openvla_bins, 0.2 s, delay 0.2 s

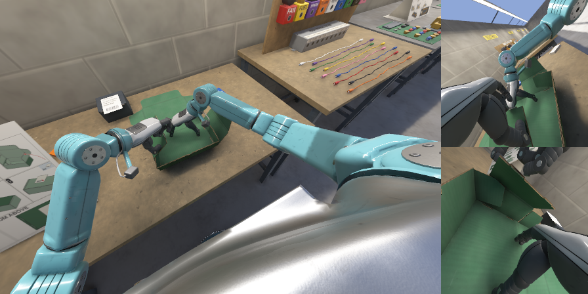R -159 -57 653, -3 55 83, -100 -1 -2, 96, tips 15 -12 121, 22 106 124, 4 110 125. L -188 -26 500, 15 25 96, -46 87 -16, 29, tips 16 -16 107, 16 -78 107, 6 -44 74. Base. Head -28 56. Camera 523, 0 -56 -83

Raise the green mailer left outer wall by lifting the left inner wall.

128 128 128 128 128 128 240 128 128 128 128 128 128 128 127 128 96 139 114 128 128 128 80 128 128 128 128 128 128 128 128 128 128 128 128 128 128
